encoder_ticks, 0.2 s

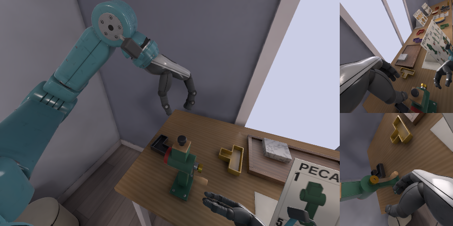R joints 11 30 -34 136 45 -57 118, 359 13 128, -3 100 0, 62 2 -79, 42, tips 15 18 124, 21 75 125, 4 75 125. L joints 92 49 -44 117 95 -89 36, 440 150 353, -14 -21 -97, -81 59 -1, 42, tips 15 -18 125, 21 -75 125, 4 -76 126. Torso joints 252. Base. Head 27 36. Camera 169 40 543, 73 37 -58, 45 -89 0
2174,2384,1665,3593,2562,1399,3391,42,15,18,124,21,75,125,4,75,125,3090,2611,1553,3381,3126,1034,2453,42,15,-18,125,21,-75,125,4,-76,126,252,0,0,2048,2352,2453

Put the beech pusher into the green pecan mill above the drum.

done
